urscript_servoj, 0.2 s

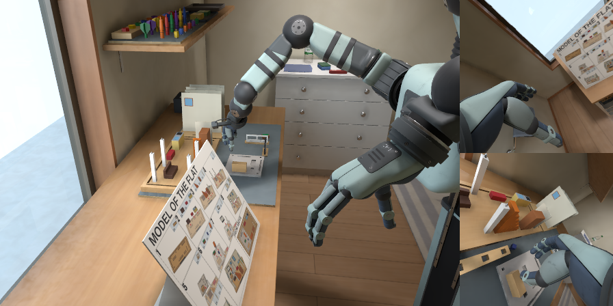R joints 122 28 12 91 56 -1 43, 499 -460 882, 0 -1 -100, 15 -99 1, 35, tips 13 15 104, 20 62 105, 5 64 105, -8 34 55. L joints 156 -15 -66 114 -64 -20 -7, 434 357 1160, 0 0 -100, -100 0 0, 81, tips 13 10 103, 18 -89 104, 3 -89 105, -11 -90 102. Torso joints 726. Base. Camera 624 717 1458, -10 -88 -46, -99 11 -1
servoj([2.1336, 0.4900, 0.2034, 1.5814, 0.9709, -0.0112, 0.7456]) # right
rq_move(144) # right
set_thumb([0.013, 0.015, 0.104]) # right
set_index([0.020, 0.062, 0.105]) # right
set_middle([0.005, 0.064, 0.105]) # right
set_ring([-0.008, 0.034, 0.055]) # right
servoj([2.7306, -0.2634, -1.1515, 1.9886, -1.1206, -0.3435, -0.1278]) # left
rq_move(0) # left
set_thumb([0.013, 0.010, 0.103]) # left
set_index([0.018, -0.089, 0.104]) # left
set_middle([0.003, -0.089, 0.105]) # left
set_ring([-0.011, -0.090, 0.102]) # left
set_torso([0.726])
set_base([0.000, 0.000, 0.0000])

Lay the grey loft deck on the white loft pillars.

servoj([2.0290, 0.4733, 0.2597, 1.5313, 1.0833, -0.1206, 0.9896]) # right
rq_move(151) # right
set_thumb([0.013, 0.016, 0.104]) # right
set_index([0.020, 0.060, 0.105]) # right
set_middle([0.005, 0.062, 0.105]) # right
set_base([0.000, 0.000, 0.0003])
